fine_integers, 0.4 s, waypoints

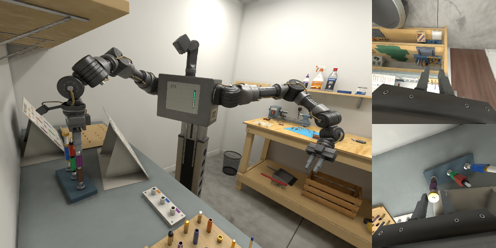R 673 -129 1063, 0 0 -100, -42 -91 0, 31. L 94 701 975, 59 -32 -74, 54 84 7, 22. Base. Camera 1010 447 1341, -87 -40 -28, -44 89 9
67325,-12896,106341,-30679,6722,18,3147,9437,70149,97461,7121,23093,-1831,2238,0,0,0

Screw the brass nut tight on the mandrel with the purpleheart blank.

67363,-12889,106381,-30325,-8202,28,3147,9429,70157,97457,7123,23091,-1828,2238,-1,0,2
